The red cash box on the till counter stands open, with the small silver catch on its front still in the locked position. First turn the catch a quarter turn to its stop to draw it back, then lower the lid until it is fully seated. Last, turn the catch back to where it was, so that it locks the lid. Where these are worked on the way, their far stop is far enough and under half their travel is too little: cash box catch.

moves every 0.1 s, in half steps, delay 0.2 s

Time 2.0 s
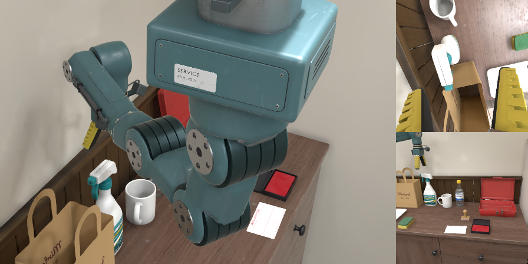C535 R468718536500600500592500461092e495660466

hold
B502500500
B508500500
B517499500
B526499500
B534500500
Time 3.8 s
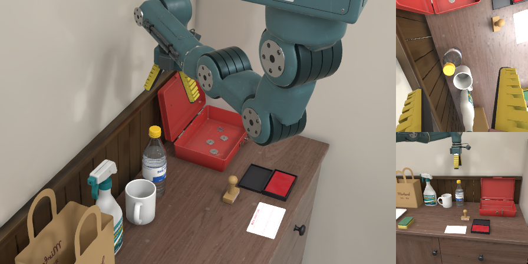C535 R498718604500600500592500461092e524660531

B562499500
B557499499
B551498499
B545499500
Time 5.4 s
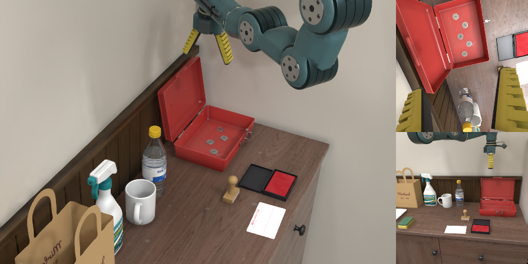C535 R520718651500600500592500461092e547660581

R544518515511502526500
R547522518513502530500
R545524517513502530500
R544528515514502528500
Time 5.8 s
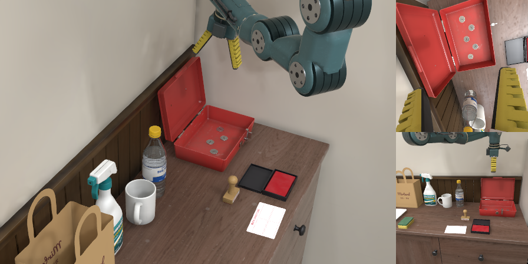C535 R527721654484599507590517461092e554664578

R544530515514502528500
R538528513512502527500
R532524511510502523500
R521520506506500515500
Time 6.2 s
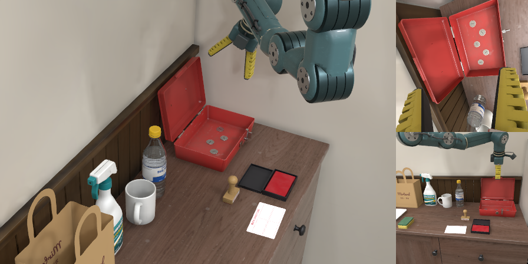C535 R537727657464592516584540462092e563670573

R512514504504500508500
hold
R502502501502500501500
R500500500
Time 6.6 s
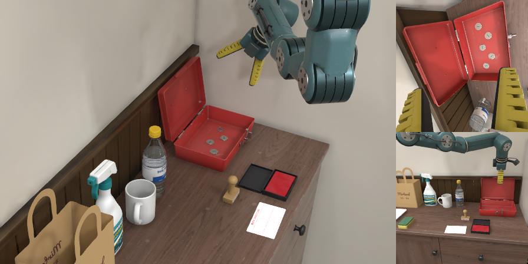C535 R541731659455587521579550464092e567673572

hold
hold
R500506500e499504502
R500518500e499516502
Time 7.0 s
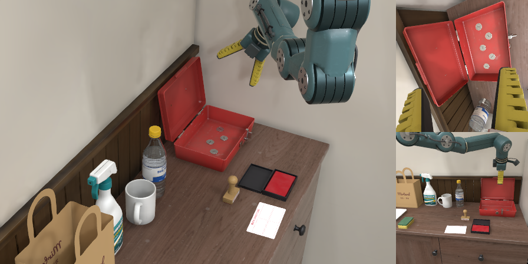C535 R541731659455587521579550465092e568673571

R500532500e499530502
R500542500e499538502
R500546500e499540502
R500542500e500538500
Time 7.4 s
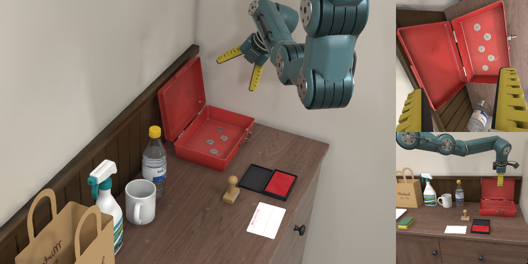C535 R541736659455587521579550464092e568676572

R500538500e500536500
R500536500e500536500
R500534500e500536500
R500534500e500536500
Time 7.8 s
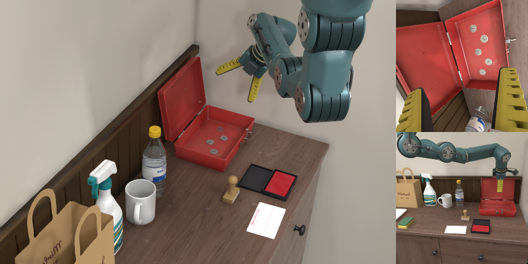C535 R541745659455587521579550464092e568685572

R500534500e500534500
R500534500e500534500
R500532500e500534500
R500534500e500534500
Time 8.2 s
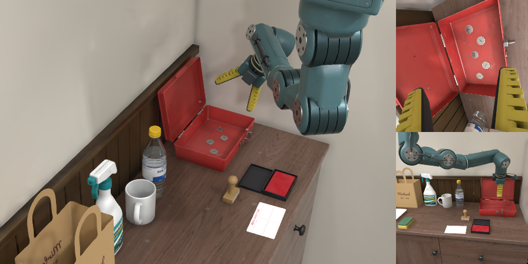C535 R541753659455587521579550464092e568692572

R500534500e500534500
R500532500e500534500
R500532500e500534500
R500534500e500534500
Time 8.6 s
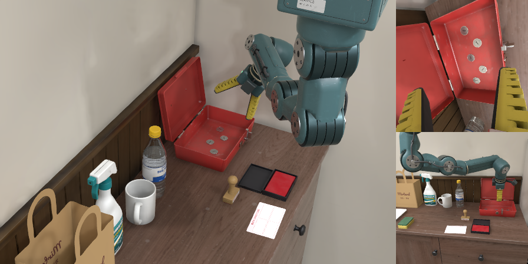C535 R541760659455587521579550464092e568700572

R500534500e500534500
R500524500e500532503
R500512500e500522500
hold
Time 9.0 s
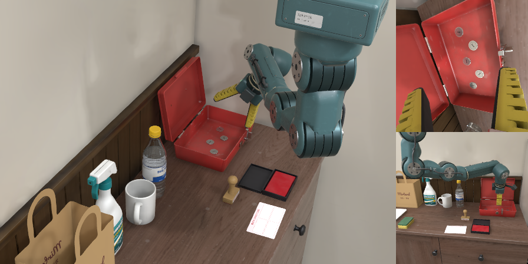C535 R541767659455587521579550464092e568707572

hold
R498520499499500502500
R498538499
R500540500
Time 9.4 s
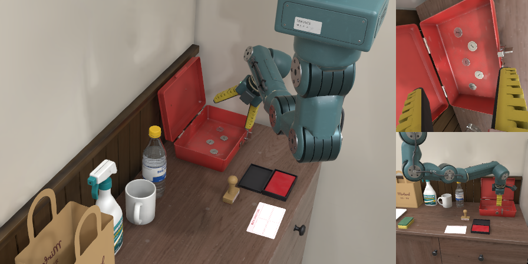C535 R541768659455587521579550464092e568710571

R500534503
R502524507
R504512508
R504504511
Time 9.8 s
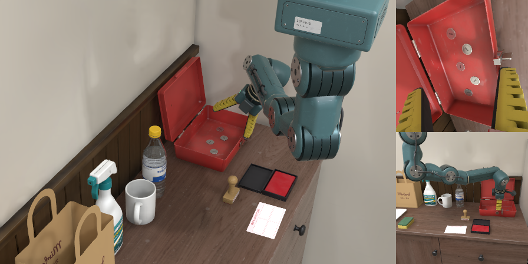C535 R541776659454586520579550464092e568712573

R506502512
R508502516
R508500519
R507504518
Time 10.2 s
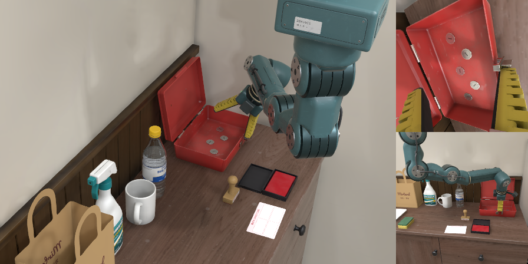C535 R542777661454586520579550464092e568712575

R508510516
R508514516
R506518515
R505518514
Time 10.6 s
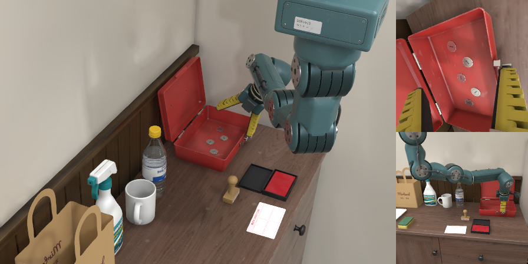C535 R544779665454586520579550464092e568711579

R503516510
R504512505
R500510503
R499510502500500500500
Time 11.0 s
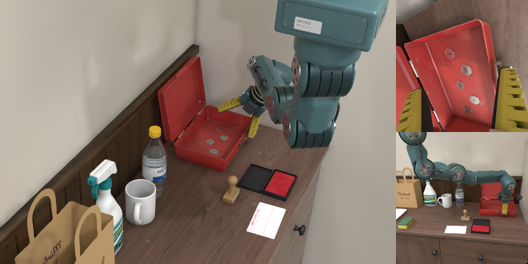C535 R545782668454587520579550464092e568711583

hold
hold
R496494499504500505500
R493476500506500509491
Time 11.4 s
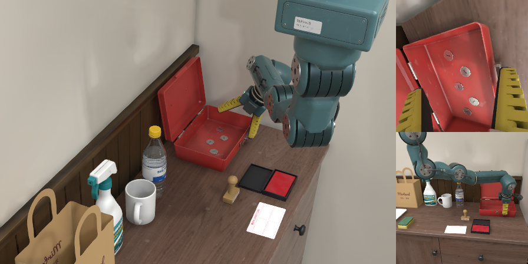C535 R545783668455587520579549463092e568710584

R481444498508500516500
R470420500509500522477
R452412501510498523500
R444420501510498523475
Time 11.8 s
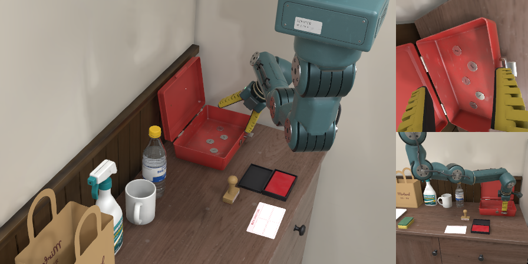C535 R543775668449582524575557465081e569711581

R437426500509500524500
R432430501510500523472
R426436505509500522500
R424444508509500522485
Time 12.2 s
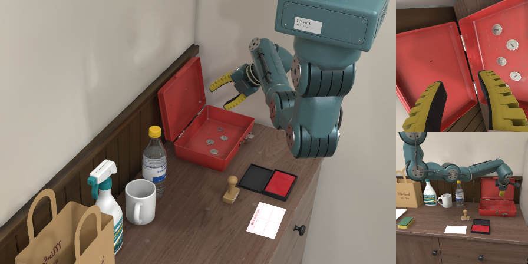C535 R530757668436570530564571470049e568709576

R429452514509500522500
R438464513508500519500
R456476512506500512500
R474486508504500508500
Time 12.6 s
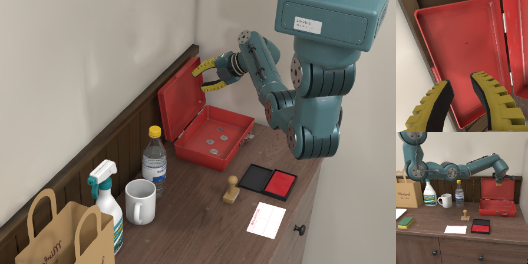C535 R514746670426558534552582475030e565709575

R489494504
hold
R500500500
hold
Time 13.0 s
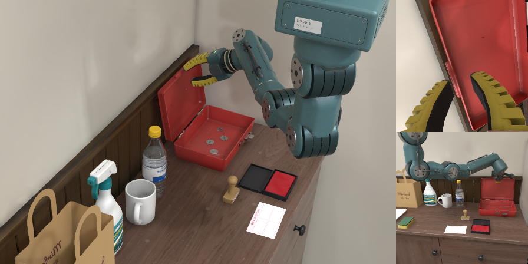C535 R509743672423553535548585477030e564708576

R497502500
R484504508
R470508513
R466510515
R470516513
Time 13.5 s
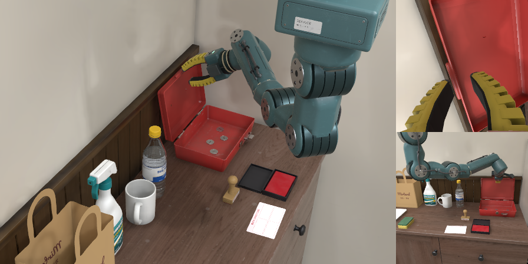C535 R507744673423553535548585477030e563708577

R481520508
R492518504
R504512498
R512506494
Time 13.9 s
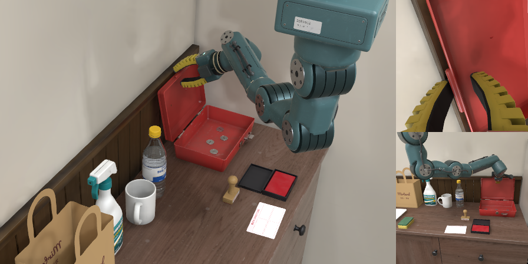C535 R502747675423553535548585477030e560708580

R528502486
R543500480
R556502475
R565504471
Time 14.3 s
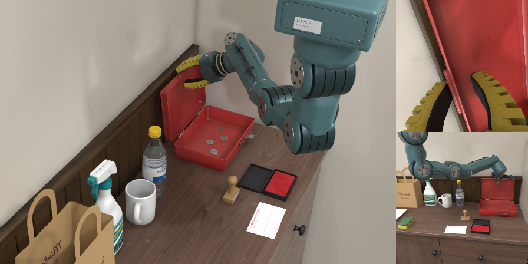C535 R505747674423553535548585478031e561708579

R567506468
R566510469
R565516471
R565524471500500500504
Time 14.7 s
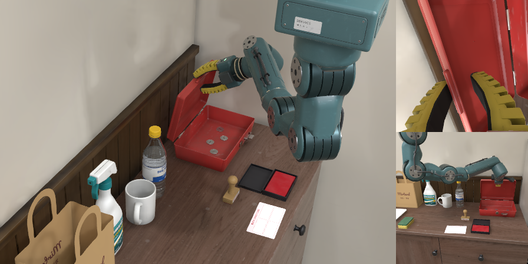C535 R518747668423553535548585478031e567711572

R560534473
R555538474500500503514
R547542478501500506500
R538538483504500508524
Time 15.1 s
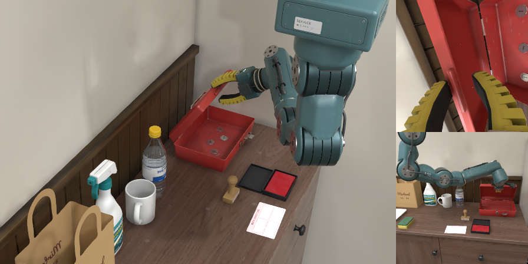C535 R532752662423552536547585478039e572714566

R528532489504500508500
R520526493504500508530
R512524494502500507500
R505524496502500507514
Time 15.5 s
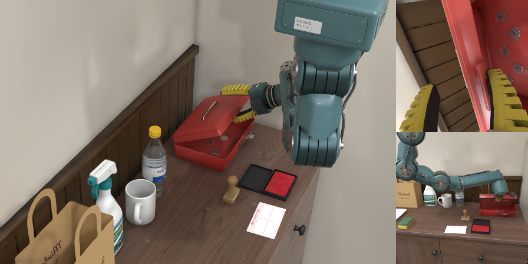C535 R539761658420547537542588480073e575717563

R503526500
R504530498502500501500
R507526498502500501500
R508522496
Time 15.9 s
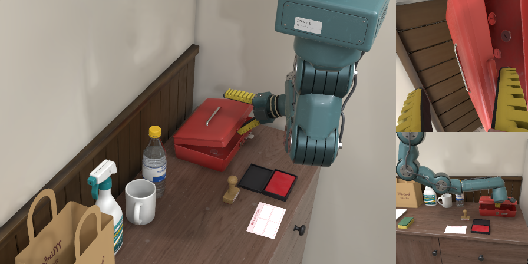C535 R541767657418543537539590482092e576719563

R511518496
R512514494
R515512494
R515514494
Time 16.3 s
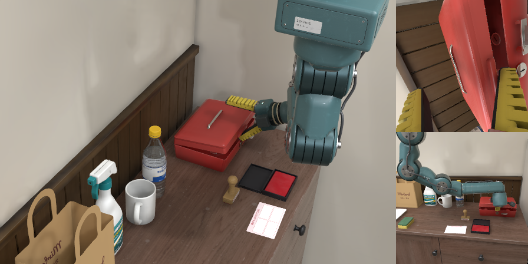C535 R543771656417542538538591482092e576721564

R518514496
R523516500
R530524507
R534528518
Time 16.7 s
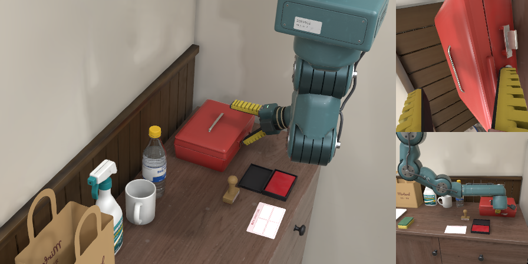C535 R547774655418542538538591483092e577721564

R535528534e519488557
R530526540e522480567
R521518541
R513514532
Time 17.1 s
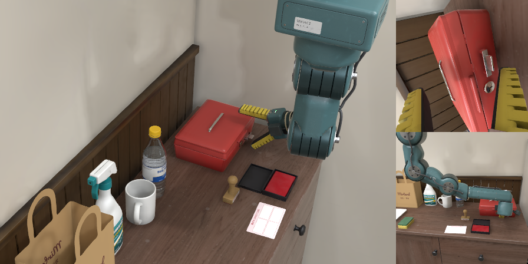C535 R554780660417542538538591482092e581721572

R506508519
hold
hold
hold
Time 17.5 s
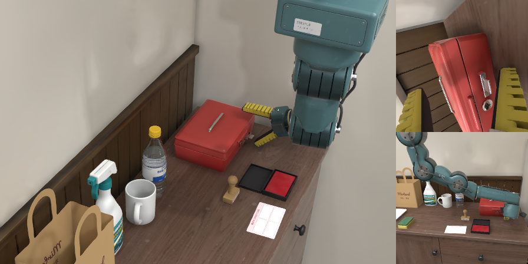C535 R556782666417542538538591482092e584718582

R494500505
R486502509
R483500510
R487494508
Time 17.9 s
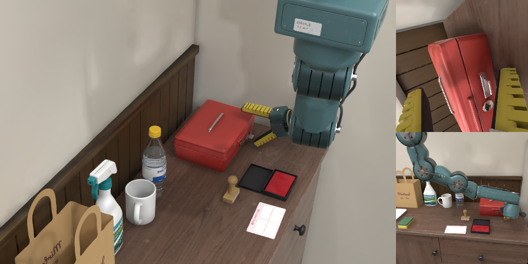C535 R556783666418542538538591482092e584718582

R495486506
R500480507
R501476506
R498474506
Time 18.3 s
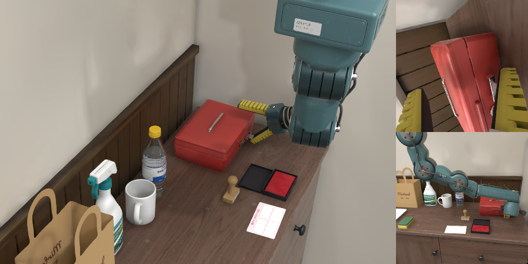C535 R553781668418542538538591482092e583717583

R495474506
R493474502
R491476498
R492482494
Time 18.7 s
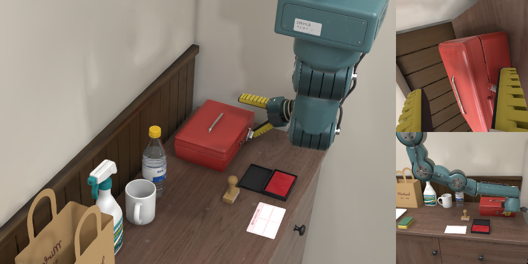C535 R553775669418543538539591482092e582716582

R494490491
R494496488
R494500488
R493500490
